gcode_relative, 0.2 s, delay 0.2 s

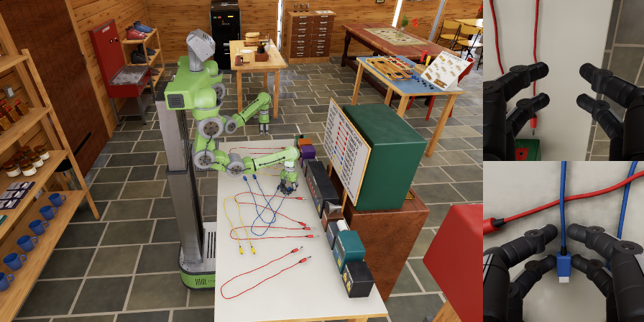R 481 -112 815, -1 -1 -100, -88 48 0, 8, tips 18 -13 146, 18 11 146, -18 15 147, -18 -15 147. L 399 412 902, 0 0 -100, 0 100 0, 30, tips 18 23 147, 18 -23 147, -18 -23 147, -18 23 147. Base. Camera 186 -1363 1918, 2 82 -57, 100 -5 -3

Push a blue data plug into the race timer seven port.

T1 G91 G1 X0.0 Y0.0 Z0.0 A0.0 B0.0 C0.0 S0.0
T1 M100 (thumb) 0.0 2.4 0.0
T1 M100 (index) 0.0 -4.0 -0.2
T2 G91 G1 X0.0 Y0.0 Z0.0 A0.0 B0.0 C0.0 S30.1
